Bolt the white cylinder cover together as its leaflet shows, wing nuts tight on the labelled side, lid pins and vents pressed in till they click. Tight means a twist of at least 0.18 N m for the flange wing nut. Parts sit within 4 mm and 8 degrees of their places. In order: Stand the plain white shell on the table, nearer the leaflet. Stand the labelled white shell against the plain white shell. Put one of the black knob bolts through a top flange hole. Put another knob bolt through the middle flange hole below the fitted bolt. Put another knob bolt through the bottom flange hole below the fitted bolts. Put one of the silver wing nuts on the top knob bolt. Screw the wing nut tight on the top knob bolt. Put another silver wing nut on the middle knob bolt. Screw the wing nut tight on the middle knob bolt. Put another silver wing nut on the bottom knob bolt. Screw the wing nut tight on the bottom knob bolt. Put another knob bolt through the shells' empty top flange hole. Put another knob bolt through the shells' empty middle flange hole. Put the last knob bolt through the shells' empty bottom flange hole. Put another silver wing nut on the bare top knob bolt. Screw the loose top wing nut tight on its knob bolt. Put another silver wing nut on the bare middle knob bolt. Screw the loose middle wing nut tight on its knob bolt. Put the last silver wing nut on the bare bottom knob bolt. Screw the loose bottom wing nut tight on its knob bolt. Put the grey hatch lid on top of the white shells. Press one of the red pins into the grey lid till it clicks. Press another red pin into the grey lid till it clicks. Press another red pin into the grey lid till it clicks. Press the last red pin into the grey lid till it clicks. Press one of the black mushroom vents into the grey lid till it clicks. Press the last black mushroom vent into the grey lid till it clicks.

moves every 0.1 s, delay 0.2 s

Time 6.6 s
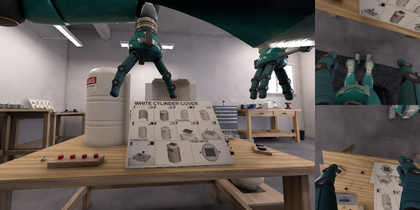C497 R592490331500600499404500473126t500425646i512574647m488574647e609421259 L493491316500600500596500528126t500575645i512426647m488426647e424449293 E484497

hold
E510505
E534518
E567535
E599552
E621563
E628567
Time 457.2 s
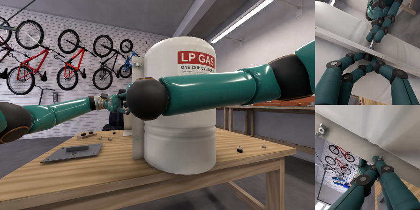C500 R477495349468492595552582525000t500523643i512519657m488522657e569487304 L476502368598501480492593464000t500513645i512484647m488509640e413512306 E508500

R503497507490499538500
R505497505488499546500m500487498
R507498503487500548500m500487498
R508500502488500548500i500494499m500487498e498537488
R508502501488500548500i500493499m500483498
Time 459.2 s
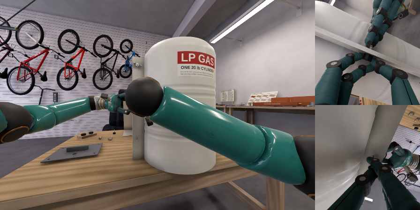C500 R483497354481497598407532483000t500521644i512506654m488526658e563527288 L476502368598501480492593464000t500513645i512484647m488510640e413512306 E508500

R502500502500501500500m500451484 Lt500480491i500529486m500506496
R501498502504501484500i500501501m500450483 Lt500491497i500514495m500503498
R500494501510501464500m500449482 Lt500501500i500499500m500499500
R499493498513501454500i500502501m500452483e515465521 Lt500502500i500498500m500498500
R499492494513501453500i500502501m500461487e514462520 L500500500t500503500i500498500m500497500
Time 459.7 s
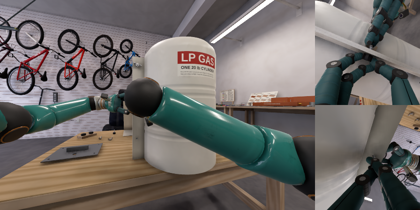C500 R483496354480496598410541484000t500521644i512506654m488523658e564525290 L476502368598501480492593464000t500513645i512483647m488509640e413512306 E508500

R499494491509500467500m500485497 Lt500504500i500497499m500496500
R500496491504500486500m500492499 Lt500510500i500491499m500479504
R496500487i500497499m500494499 Lt500507500i500492499m500480505
R490500482i500496499m500493499 Lt500507501i500497500m500477505
R488500482i500496499 L496500501t500506501i500503500m500485503
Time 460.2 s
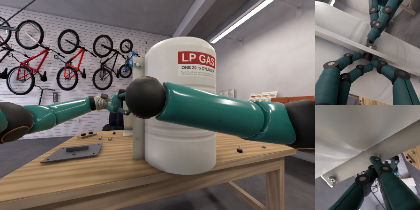C500 R482494351477492597453588496000t500521643i512513656m488521658e569512297 L476502368598501480492593464011t500518645i512478647m488502641e413512306 E508500

R490500486m500490499 L490500502t500506501m500490502
R495500492m500489499 L483499505
Rm500490499 L478499506t500499500
Rm500490499 L480500505
L485500504
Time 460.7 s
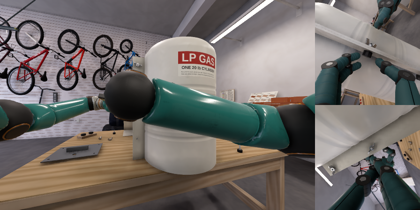C500 R477494343477492597453588496000t500522643i512513656m488525658e563514297 L472502369598501480492593464031t500526645i512477647m488478646e412510307 E508500

Rm500489499 L491500503m500499500
hold
L500500500
hold
Rt500515489m500487498
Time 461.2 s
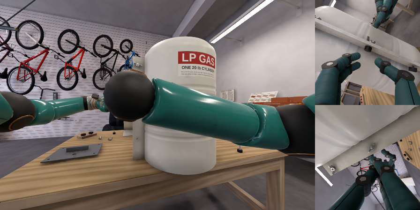C500 R477494343477492597453588496000t500522643i512513656m488524658e563514297 L465502371598501480492593464030t500524645i512477646m488477646e412506309 E508500

Rt500505497i500503500m500493499
Rt500475510i500523501m500513499
Rt500442513i500543497m500531496
Rt500411505i500556492m500545491
Rt500420497i500545492m500534492
Ri500527492m500524492
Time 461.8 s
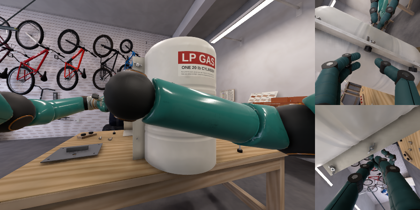C500 R477494343477492597453588496033t500489654i512537657m488542656e563514297 L465502371598501480492593464030t500524645i512477646m488477646e412506309 E508500

Rt500481493
Ri500506497
Rt500500498i500499498m500500498
R501503497498498499500t500510499i500490499m500490499
R503506494495496498500t500511500i500489500m500489500
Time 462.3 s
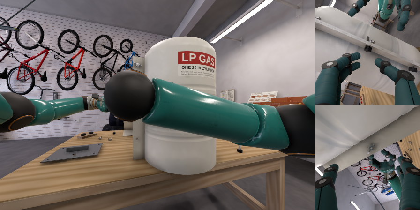C500 R477494343477492597453588496126t500426646i512573647m488573647e563514297 L465502371598501480492593464030t500524645i512477646m488477646e412506309 E508500

R508510488490492495500t500511500i500489500m500489500
R512514482485489493500t500508500i500489500m500489500
R517518478479487491500t500506500i500489500m500489500
R521522475475487490500t500505500i500489500m500489500
R527523474473491491500t500506500i500489500m500489500e531487498
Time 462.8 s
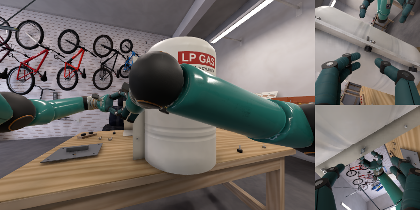C500 R481500337464512592463589474097t500441646i512556647m488556647e571513296 L465502371598501480492593464030t500524645i512477646m488477646e412506309 E508500

R531523474471495491500t500507500i500489500m500489500
R537522475470500492500t500508500i500489500m500489500
R542522478470506493500t500508500i500488500m500488500
R547521482472512495500t500509500i500488500m500488500
R550519486474517496500t500509500i500488500m500488500e529480493
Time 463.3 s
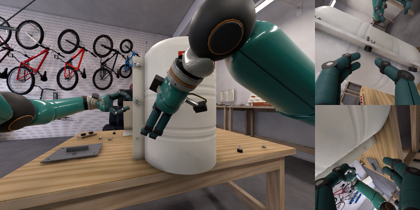C500 R498513322461562568480567428071t500451646i512539647m488539647e587508294 L465501371598501480492593464030t500524645i512477646m488477646e412506309 E508500

R554516490476522497500t500509500i500487500m500487500e537467492
R557513494478526499500t500511500i500489500m500489500e541467485
R557512497481528501500t500512499i500494499m500494499e538480479
R558510500484530502500t500513499i500496499m500496499e537484474
R559508502485531503500t500504500e537480470
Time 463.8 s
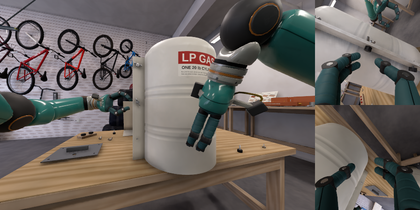C500 R528523315485589544452532418038t500466646i512522647m488522647e605497288 L465502371598501480492593464030t500524645i512477646m488477646e412506309 E508500

R558506505487531503500t500502499i500496499m500496499e534481468
R558505506488531504500t500505500i500499500m500499500
R558505508489531505500t500505500
R558504509490531505500t500504500i500501501m500501501
R558504510491531504500i500499500m500499500
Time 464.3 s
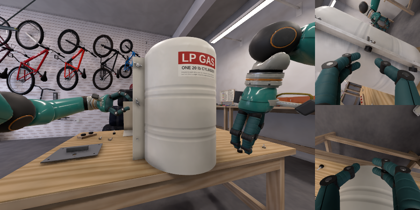C500 R561528317498597523411509454025t500476645i512518646m488518646e625488271 L465502371598501480492593464030t500524645i512477646m488477646e412506309 E508500

R559503512492531505500t500501500i500501500m500501500
R559503512492530505500t500501500
R559503513492530505500t500501500i500501500m500501500
R558503514493529504500
R559504514494528503500
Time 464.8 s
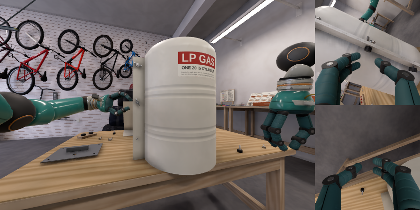C500 R593530323497600507401496512023t500479645i512519646m488519646e634482257 L465502371598501480492593464030t500524645i512477646m488477646e412506309 E508500

R558505514494527503500
R557505515495526502500
R557506515496525501500
R557508515497523499500
R555509515498521496500
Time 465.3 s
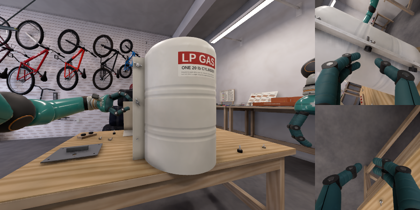C500 R626532331490600498421493561022t500480645i512519646m488519646e634483257 L465502371598501480492593464030t500524645i512477646m488477646e412506309 E508500

R550510514500518494500
R542509512501514493500
R531507509501510493500
R520505507502506494500
R511503505501503496500
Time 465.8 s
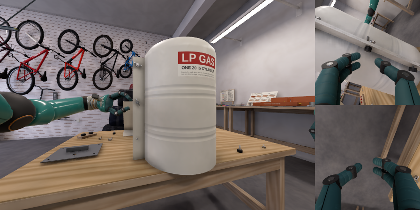C500 R653537338496600499447499585022t500480645i512519646m488519646e627484269 L465502371598501480492593464030t500524645i512477646m488477646e412506309 E508500

hold
hold
hold
hold
B502497503
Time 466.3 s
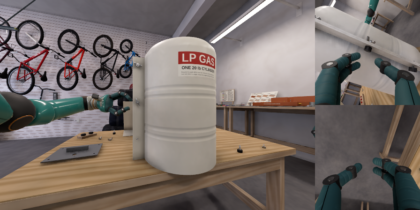C500 R657538340500600500450500587022t500480645i512519646m488519646e624484273 L465502371598501480492593464030t500524645i512477646m488477646e412506309 E508500

B507491510
B512484518
B517478524
B520473530
B523470533
B524469535
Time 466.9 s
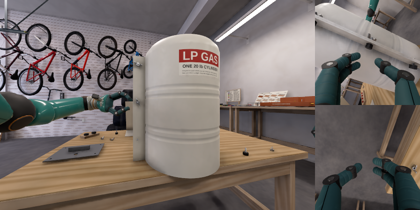C500 R657538340500600500450500587022t500480645i512519646m488519646e625484272 L465502371598501480492593464030t500524645i512477646m488477646e412506309 E508500

B525468536
B523470534
B520473531
B517478526
B513484519
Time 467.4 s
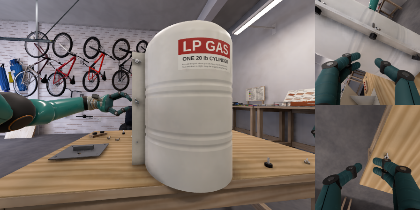C500 R657538340500600500450500587022t500480645i512519646m488519646e624484272 L465502371598501480492593464030t500524645i512477646m488477646e412506308 E508500

B508490511
hold
hold
hold
hold
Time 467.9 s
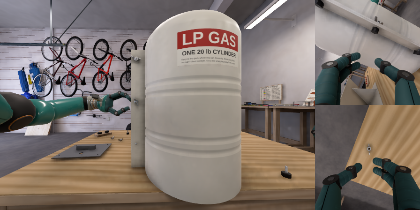C500 R657538340500600499450500587022t500480645i512519646m488519646e624484272 L465502371598501480492593464030t500524645i512477646m488477646e412506308 E508500

hold
hold
hold
E496501
E477504
E446509
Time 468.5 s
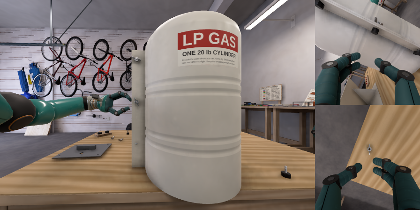C500 R657538340500600500450500587022t500480645i512519646m488519646e624484272 L465502371598501480492593464030t500524645i512477646m488477646e412506309 E508500

E413515
E389519
E382521
E392519
E420514
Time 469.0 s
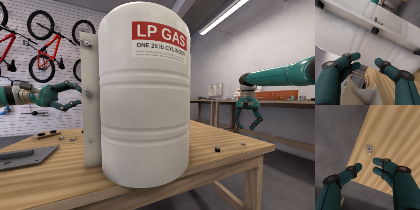C504 R603536389500600500421500562022t500480645i512519646m488519646e598482315 L413500347598501518506593464030t500524645i512477646m488477646e387505269 E486504

hold
hold
hold
hold
hold
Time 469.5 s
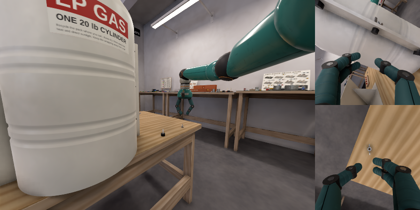C507 R542535414500600500405500532022t500480645i512519646m488519646e562481342 L377499310587501550518593468030t500524645i512477646m488477646e379503228 E466507

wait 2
R501512499
R503524499
R504529498
R503526498
R502515499
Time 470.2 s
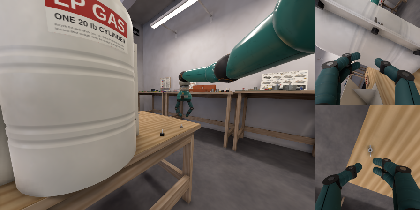C507 R541540414500600500405500531022t500480645i512519646m488519646e562483342 L377499309587501550518593468030t500524645i512477646m488477646e379503228 E466507

R501505500
hold
hold
R497501498
R494503496
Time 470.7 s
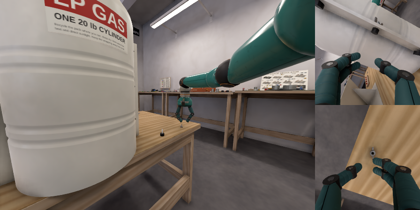C507 R542547413500600500405500531022t500480645i512519646m488519646e563487341 L377499309587501550518593468030t500524645i512477646m488477646e379503228 E466507

R491505494
R490506492
R492510494
R495513497
R498513498
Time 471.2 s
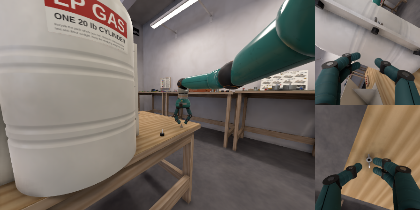C507 R538550410500600500405500531022t500480645i512519646m488519646e565488341 L377499309587501550518593468030t500524645i512477646m488477646e379503228 E466507

R500509499
R500504500
hold
hold
R500502500t500504500i500496500m500496500
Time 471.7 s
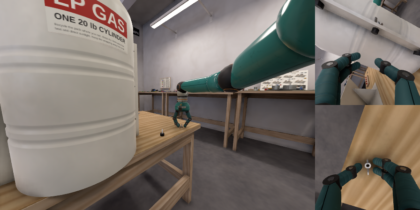C507 R538554410500600500405500531022t500480645i512519646m488519646e565491340 L377499309587501550518593468030t500524645i512477646m488477646e379503228 E466507

R500503500
Rt500504500i500496500m500496500
Rt500504500i500496500m500496500
Rt500505500i500496500m500496500
Ri500496500m500496500
Rt500505500i500496500m500496500
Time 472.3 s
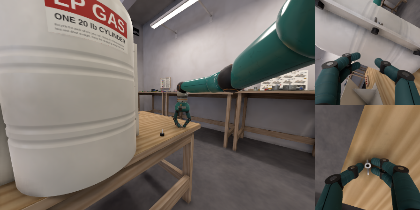C507 R538555410500600500405500531014t500484645i512515646m488515646e565491340 L377499309587501550518593468030t500524645i512477646m488477646e379503228 E466507

Rt500505500i500495500m500496500
Rt500500499i500501500m500496500
R499503500t500499500i500501500m500495500
Rt500505498i500497499m500498499
Rt500509498i500494499m500498499
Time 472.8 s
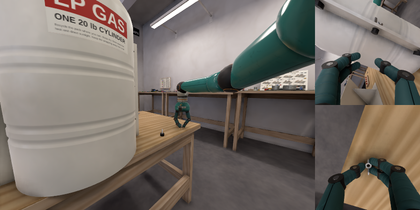C507 R538554410500600500405500531007t500487646i512511647m488510647e565491340 L377499309587501550518593468030t500524645i512477646m488477646e379503228 E466507

Rt500508497m500498498
Rt500506498i500495498m500496498
hold
hold
hold
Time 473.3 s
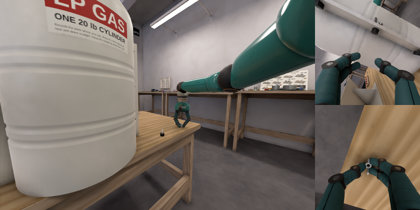C507 R538555410500600500405500531005t500488645i512511647m488509646e565491340 L377499309587501550518593468030t500524645i512477646m488477646e379503228 E466507

hold
R500500500
R500497500
R500489500
R500482500t500504499m500498500
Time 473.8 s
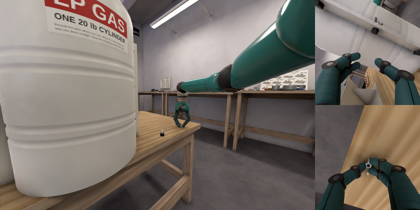C507 R538554410500600500405500531005t500488646i512511647m488509646e565491340 L377499309587501550518593468030t500524645i512477646m488477646e379503228 E466507

R500482500
R500485500m500498499
R500491500i500496499
hold
hold
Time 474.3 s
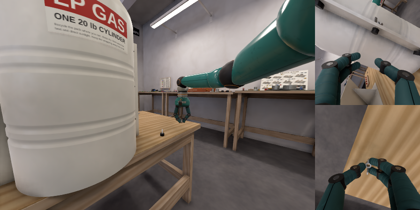C507 R538546410500600500405500531005t500488646i512511647m488509646e566488341 L377499309587501550518593468030t500524645i512477646m488477646e379503228 E466507

hold
B499502498
B497507494
B495513487
B493520481
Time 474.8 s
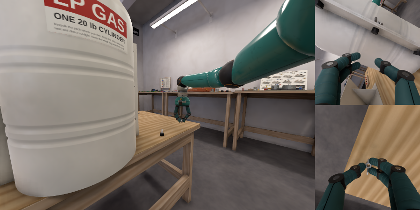C507 R538546410500600500405500531005t500488646i512511647m488509646e566487341 L377499309587501550518593468030t500524645i512477646m488477646e379503227 E466507

B491525476
B489529472
B488532469
B487534467
B488533467
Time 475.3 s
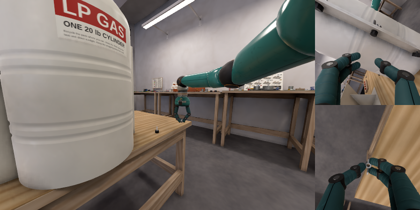C507 R538546410500600500405500531005t500488646i512511647m488509646e565487343 L377499309587501550518593468030t500524645i512477646m488477646e380503227 E466507

Ri500495498m500499500 B488532469
B490528472
B491524476
B493519482
R500501500 B495512488
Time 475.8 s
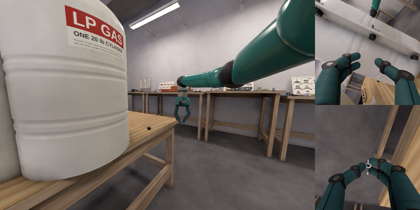C507 R538546410500600500405500531005t500488646i512511647m488510647e566487342 L377499309587501550518593468030t500524645i512477646m488477646e380503228 E466507

B498505494
Rt500505498m500498499
hold
hold
Ri500495498
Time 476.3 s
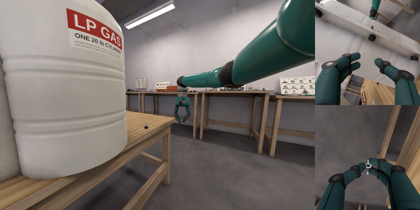C507 R538546410500600500405500531005t500488646i512511647m488509646e566487340 L377499309587501550518593468030t500524645i512477646m488477646e379503227 E466507

hold
hold
E505500
E526497
E558494
E591490
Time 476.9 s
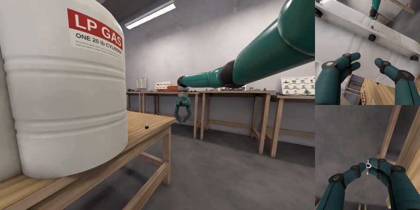C507 R540546409500600500405500533005t500488646i512511647m488509646e568487340 L378499311587501549517593468030t500524645i512477646m488477646e379503229 E466507

E612487
E616487
E601489
E570492
hold
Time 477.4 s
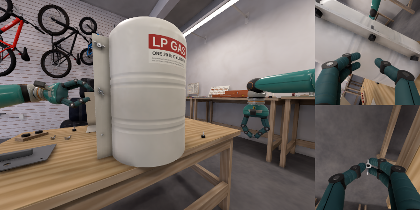C504 R625548366500600500434500575005t500488646i512511647m488509646e615489292 L436500360600501500499593463030t500524645i512477646m488477646e397505288 E496504

hold
hold
hold
hold
hold
R499500500 L500501500t500501500i500499500m500499500
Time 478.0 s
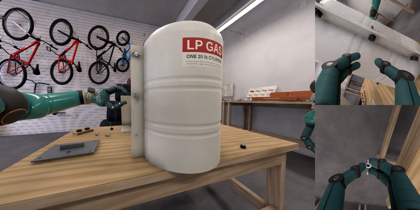C503 R649548341500600500448500586005t500488646i512511647m488509646e626489270 L462501370598501482493593464030t500524645i512477646m488477646e410505306 E506503

R494501502499502500500 L501506498500500501500t500505500i500495500m500495500
R487502503498505500500t500506497i500494498 L502514496500500502500
R475503505498508501500 L503526494500500503500
R464505506498510501500 L504538491500501504500
R454507503499510500500 L506547488499501505500
R447509500501508499500m500497499 L507552487498500506500
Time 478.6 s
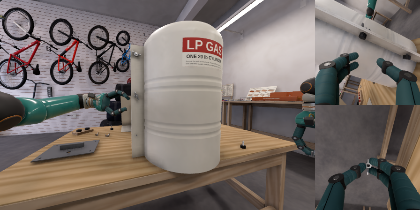C503 R641549343499600497456502590005t500488645i512511647m488509646e625491271 L463509368598504481489593464039t500529645i512472647m488472646e410509305 E506503

R445510495504503498500 L506549487498499506500
R444511490508498497500 L505542489498499506500
R445510485511493497500e513505476 L503530492497499504500
R446510481514489498500 L502519496498499503500
R446511478516485498500 L501510498
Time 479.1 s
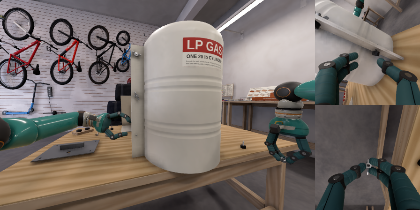C503 R611555340503600506462496592005t500488645i512511647m488509646e627497266 L466534361597513481480590460040t500529645i512472647m488472646e409520298 E506503

R448510477517482498500
R449509476518480499500
R447508475519479500500
R447507476519478501500
R447506477520477501500
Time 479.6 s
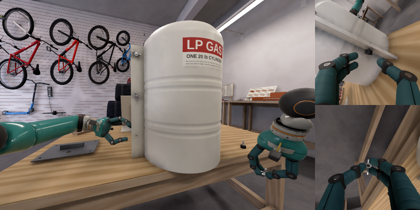C503 R582560328500593538435471570005t500488645i512511647m488509646e633499253 L466538360597515482479589459040t500529645i512472647m488472646e409522296 E506503

R448504478521478502500
R446502480521478504500
R446499484520479505500
R446497488520482506500
R446495493520485508500
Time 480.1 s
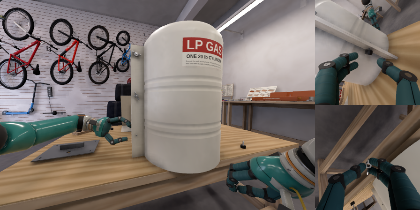C503 R552561317474571565417449523004t500488645i512511647m488509646e632511242 L466538360597515482479589459040t500529645i512472647m488472646e409522297 E506503

R445492497519488509500
R447489504516493510500e468541496
R448486509514497511500e460542499
R448483514513502511500e449545499 L500500500
R450482518511506511500e439544499
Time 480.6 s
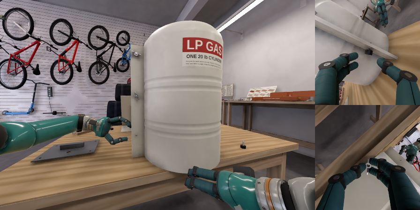C503 R521555316450540577426435485004t500488645i512511647m488509646e620533236 L466538360597515482478589459040t500529645i512472647m488472646e409522297 E506503

R452479523509510512500e429540500
R455479525507514512500e423533500
R462480524505514510500e426523500
R470483522503513508500i500493497m500498499e435513500
R479487517501510506500
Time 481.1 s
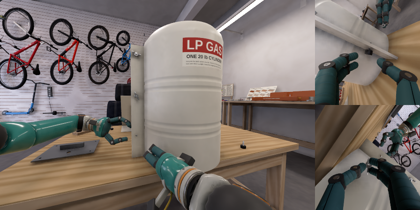C503 R495544327458515590438423484004t500488645i512511647m488509646e584555236 L467538360597515482478589459040t500529645i512472647m488472646e409522296 E506503

R487492510501507504500
R494497504
Ri500499500m500498499
Rt500501500
Rt500498502i500502502m500499501
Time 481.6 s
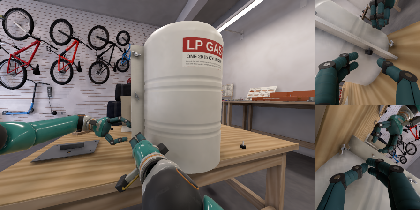C503 R487539334470510595443419490000t500493643i512505644m488508645e561559236 L466538360597515482478589459040t500529645i512472647m488472646e409522296 E506503

Rt500500502i500499502m500498501
Rm500498501
Rt500500501i500499500m500500501
Rt500504499i500497499m500497499 L502501500t500498500i500501500m500501500
Rt500505498i500496498m500496498 L505501500t500488497i500509498m500509498
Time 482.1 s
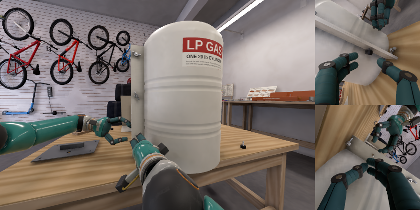C503 R487539334470510595443419490000t500493645i512505647m488505646e561559236 L466538360597515482479589459040t500529645i512472647m488472646e409522296 E506503

Rt500505498 L509502499499501500500t500498500i500502500m500502500e501500501
L513504498t500488497i500510498m500510498e502501500
Rm500497499 L514504498499500500500t500503501i500499501m500499501
L515503498
L513503498
